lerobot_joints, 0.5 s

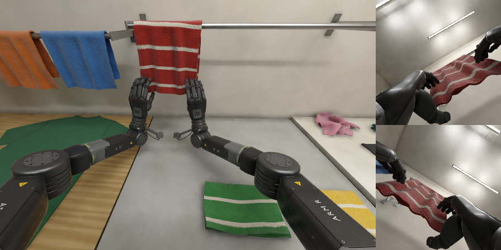R joints 80 5 -93 44 -90 -80 144, 714 -5 447, 88 15 45, -46 6 88, 74, tips 15 2 124, 21 91 125, 4 92 125, -13 92 122, -28 93 108. L joints 84 26 -101 55 -89 -83 160, 714 162 453, 86 -24 45, 47 2 -88, 74, tips 15 -2 124, 21 -92 125, 4 -91 125, -13 -92 122, -28 -94 107. Torso joints 212. Base. Head 0 30. Camera 149 1 680, 80 0 -60, 0 -100 0
{"right_j1.pos": 79.7, "right_j2.pos": 5.1, "right_j3.pos": -93.2, "right_j4.pos": 44.5, "right_j5.pos": -90.0, "right_j6.pos": -80.4, "right_j7.pos": 144.0, "right_grip.pos": 77, "right_thumb_x.pos": 14.6, "right_thumb_y.pos": 2.4, "right_thumb_z.pos": 124.2, "right_index_x.pos": 21.1, "right_index_y.pos": 91.4, "right_index_z.pos": 125.2, "right_middle_x.pos": 3.8, "right_middle_y.pos": 91.6, "right_middle_z.pos": 125.1, "right_ring_x.pos": -12.7, "right_ring_y.pos": 92.4, "right_ring_z.pos": 121.8, "right_little_x.pos": -28.0, "right_little_y.pos": 93.2, "right_little_z.pos": 107.8, "left_j1.pos": 84.1, "left_j2.pos": 26.0, "left_j3.pos": -101.1, "left_j4.pos": 54.6, "left_j5.pos": -88.9, "left_j6.pos": -83.4, "left_j7.pos": 160.4, "left_grip.pos": 78, "left_thumb_x.pos": 15.0, "left_thumb_y.pos": -2.2, "left_thumb_z.pos": 124.3, "left_index_x.pos": 20.6, "left_index_y.pos": -91.9, "left_index_z.pos": 125.2, "left_middle_x.pos": 3.9, "left_middle_y.pos": -91.4, "left_middle_z.pos": 125.3, "left_ring_x.pos": -12.5, "left_ring_y.pos": -92.4, "left_ring_z.pos": 121.8, "left_little_x.pos": -27.5, "left_little_y.pos": -93.9, "left_little_z.pos": 107.3, "t1.pos": 211.7, "forward.pos": 0.0, "left.pos": 0.0, "turn_left.pos": 0.0, "pan.pos": 0.1, "tilt.pos": 29.8}

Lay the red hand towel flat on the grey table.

{"right_j1.pos": 79.9, "right_j2.pos": 3.6, "right_j3.pos": -93.1, "right_j4.pos": 41.0, "right_j5.pos": -90.2, "right_j6.pos": -80.3, "right_j7.pos": 145.6, "right_grip.pos": 78, "right_thumb_x.pos": 14.7, "right_thumb_y.pos": 2.2, "right_thumb_z.pos": 124.2, "right_index_x.pos": 21.1, "right_index_y.pos": 91.6, "right_index_z.pos": 125.1, "right_middle_x.pos": 3.9, "right_middle_y.pos": 91.8, "right_middle_z.pos": 125.1, "right_ring_x.pos": -12.6, "right_ring_y.pos": 92.6, "right_ring_z.pos": 121.8, "right_little_x.pos": -27.9, "right_little_y.pos": 93.3, "right_little_z.pos": 107.8, "left_j1.pos": 84.0, "left_j2.pos": 24.5, "left_j3.pos": -100.8, "left_j4.pos": 51.8, "left_j5.pos": -88.9, "left_j6.pos": -83.1, "left_j7.pos": 161.3, "left_grip.pos": 78, "left_thumb_x.pos": 15.1, "left_thumb_y.pos": -2.1, "left_thumb_z.pos": 124.3, "left_index_x.pos": 20.6, "left_index_y.pos": -92.1, "left_index_z.pos": 125.2, "left_middle_x.pos": 4.0, "left_middle_y.pos": -91.4, "left_middle_z.pos": 125.2, "left_ring_x.pos": -12.5, "left_ring_y.pos": -92.6, "left_ring_z.pos": 121.8, "left_little_x.pos": -27.5, "left_little_y.pos": -94.0, "left_little_z.pos": 107.3, "t1.pos": 211.6, "forward.pos": 0.1, "left.pos": 0.1, "turn_left.pos": 0.0, "pan.pos": 0.1, "tilt.pos": 29.8}
